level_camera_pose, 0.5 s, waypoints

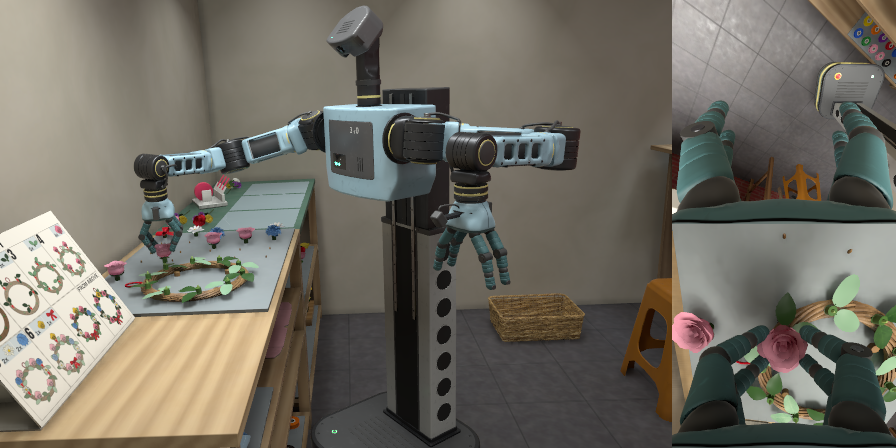R -493 417 1476, -2 99 10, 98 0 18, 30, tips 19 -23 131, 19 24 130, -19 25 130, -19 -25 131. L 231 354 987, 0 100 0, -55 0 84, 112, tips 19 66 131, 19 -66 131, -19 -66 131, -19 66 131. Base. Camera 513, -1 25 97, 100 5 0
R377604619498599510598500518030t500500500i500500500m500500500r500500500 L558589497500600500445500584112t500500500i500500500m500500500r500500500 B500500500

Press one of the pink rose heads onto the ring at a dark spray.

R377606619498599510598500518015t500504499i500493498m500491498r500510498
